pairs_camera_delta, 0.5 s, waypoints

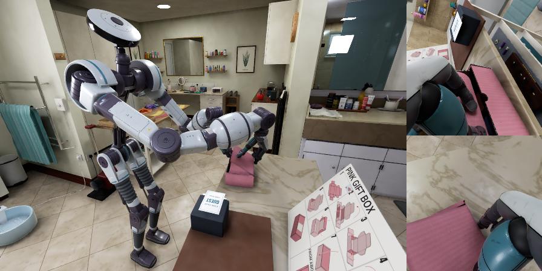R 242 123 968, -52 79 32, 80 33 50, 79, tips 22 -9 153, 22 125 154, 9 55 93. L 152 99 1015, 59 79 19, 22 -39 90, 16, tips 21 -33 153, 23 -83 155, 8 -54 93. Base. Camera 585, -3 -93 -38

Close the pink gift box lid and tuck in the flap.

R: position x=-8 y=+8 z=+1 rotation rx=+2.2 ry=+4.6 rz=-4.4 grip=+1 thumb thumb_x=+0 thumb_y=-1 thumb_z=-1 index index_x=+0 index_y=+1 index_z=+0 middle middle_x=+0 middle_y=+0 middle_z=-1 | L: position x=-18 y=+0 z=+5 rotation rx=-1.6 ry=+3.3 rz=-6.5 grip=+1 thumb thumb_x=+0 thumb_y=+0 thumb_z=+0 index index_x=-1 index_y=-2 index_z=+0 middle middle_x=+0 middle_y=+0 middle_z=+0 | base forward=+0 left=+0 turn_left=+0.0
